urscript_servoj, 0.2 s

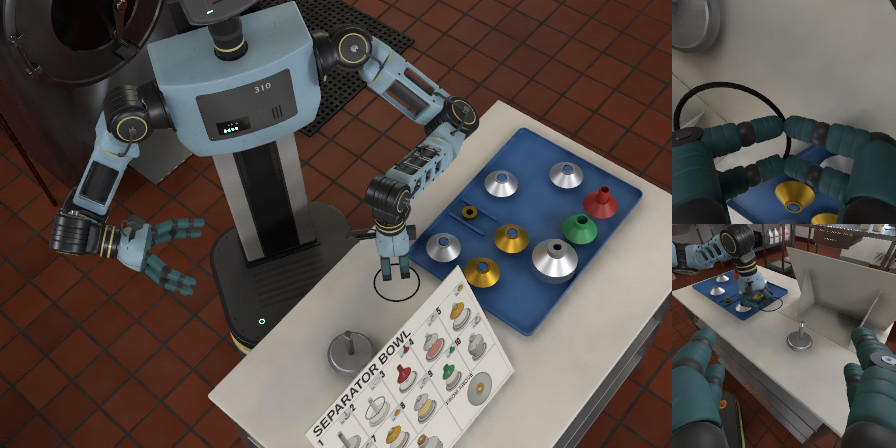R joints 10 37 22 127 -77 88 -123, 411 -196 302, 33 87 -37, 94 -34 3, 112, tips 19 -66 131, 19 66 131, -19 66 131, -19 -66 131. L joints 41 42 -42 115 55 -105 37, 456 184 92, 15 -3 -99, -96 24 -15, 0, tips 19 7 108, 19 -8 108, -19 -7 108, -19 7 108. Torso joints 634. Base. Camera 1326 -88 1627, -55 10 -83, 31 94 -9
servoj([0.1775, 0.6528, 0.3766, 2.2242, -1.3493, 1.5427, -2.1511]) # right
rq_move(0) # right
set_thumb([0.019, -0.066, 0.131]) # right
set_index([0.019, 0.066, 0.131]) # right
set_middle([-0.019, 0.066, 0.131]) # right
set_ring([-0.019, -0.066, 0.131]) # right
servoj([0.7097, 0.7329, -0.7397, 2.0146, 0.9627, -1.8287, 0.6439]) # left
rq_move(255) # left
set_thumb([0.019, 0.007, 0.108]) # left
set_index([0.019, -0.008, 0.108]) # left
set_middle([-0.019, -0.007, 0.108]) # left
set_ring([-0.019, 0.007, 0.108]) # left
set_torso([0.634])
set_base([0.000, 0.000, 0.0000])

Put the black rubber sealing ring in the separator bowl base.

servoj([0.1748, 0.6510, 0.3783, 2.2245, -1.3490, 1.5429, -2.1535]) # right
servoj([0.8540, 0.5506, -0.8675, 1.8740, 0.9008, -1.8180, 0.7107]) # left
set_thumb([0.019, 0.005, 0.107]) # left
set_index([0.019, -0.005, 0.107]) # left
set_middle([-0.019, -0.004, 0.106]) # left
set_ring([-0.019, 0.006, 0.108]) # left
